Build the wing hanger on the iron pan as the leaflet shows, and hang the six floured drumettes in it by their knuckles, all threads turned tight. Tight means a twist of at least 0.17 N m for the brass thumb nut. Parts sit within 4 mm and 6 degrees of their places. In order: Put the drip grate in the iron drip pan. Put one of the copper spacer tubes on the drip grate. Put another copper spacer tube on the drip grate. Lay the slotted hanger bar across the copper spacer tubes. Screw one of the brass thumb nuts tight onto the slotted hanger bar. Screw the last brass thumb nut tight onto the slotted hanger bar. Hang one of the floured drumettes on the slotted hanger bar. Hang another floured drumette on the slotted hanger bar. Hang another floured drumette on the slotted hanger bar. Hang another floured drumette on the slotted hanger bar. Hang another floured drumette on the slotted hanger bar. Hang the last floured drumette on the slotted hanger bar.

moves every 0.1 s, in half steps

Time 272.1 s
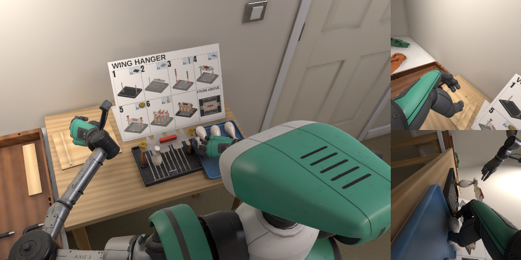C549 R532783477462569562408476470018t515524624i515569625m506544564r490542558l478541553e642724421 L438738460513564575599499484029t515476624i524431625m506431625r490460566l478460560e433708339

R508494477
R510492469e520510475
R514492466501500498500e521514470
R520492467503500495500
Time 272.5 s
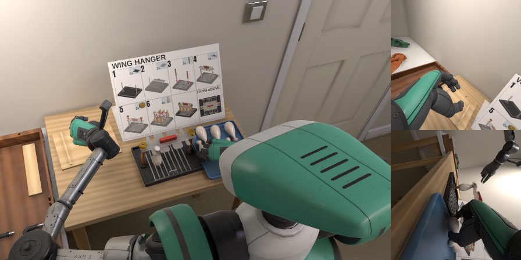C549 R534782472462569562408476470018t515524624i515569625m506545564r490542558l478541553e645726417 L438738461513564575599499484029t515476624i524431625m506431625r490460566l478460560e433708339

R527496467503500490500
R531498467504500488500
R534500466504500488500
R533500468504500488500
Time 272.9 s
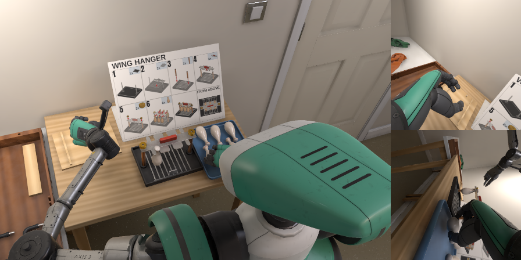C549 R540782466468570564406484470018t515524624i515569625m506545564r490542558l478541553e651728409 L438738461513564575599499484029t515476624i524431625m506431625r490460566l478460560e433708339

R530500469503500490500
R525504475502500492500
R518508480
hold
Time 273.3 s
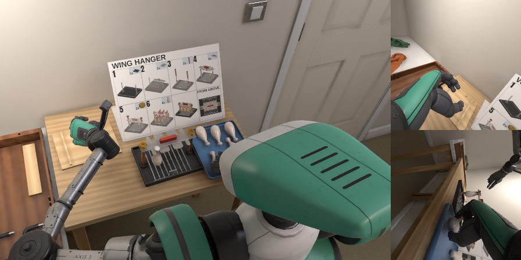C549 R546783460471570565405490469018t515524624i515569625m506545564r490542558l478541553e655728404 L438738460513564575599499484029t515476624i524431625m506431625r490460566l478460560e433708339

R504502497
hold
hold
hold
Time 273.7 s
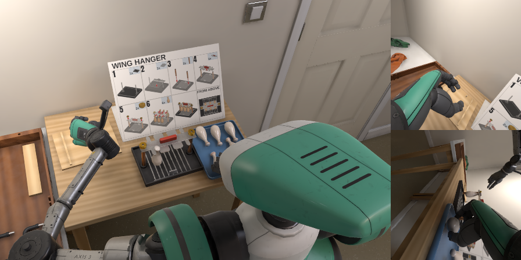C549 R546783460471570565405490469018t515524624i515569625m506545564r490542558l478541553e656727404 L438738460513565575599499484029t515476624i524431625m506431625r490460566l478460560e433708339

Rt501506499i501495499r500501499
Rt500502500i500498500r500500499
Rt500499500i500501500r500499500
Rt500499500i500501500r500500501
Rt500498500i500502500
